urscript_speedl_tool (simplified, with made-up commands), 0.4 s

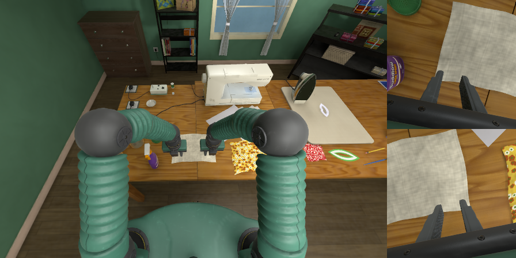R 86 752 368, 0 99 14, 100 0 4, 33. L -88 752 363, 0 99 14, 100 0 4, 33. Base. Head 0 55. Camera 1588, 0 82 57, 100 0 0

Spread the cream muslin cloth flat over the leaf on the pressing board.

right: speedl(in_tool([-0.022, 0.010, 0.112, 0.00, 0.00, 0.00]), a=5)
right: rq_move(178)
left: speedl(in_tool([-0.026, -0.001, 0.110, 0.02, 0.00, 0.00]), a=5)
left: rq_move(178)
set_base([0.000, 0.000, 0.000])
set_head([0.00, 0.00])
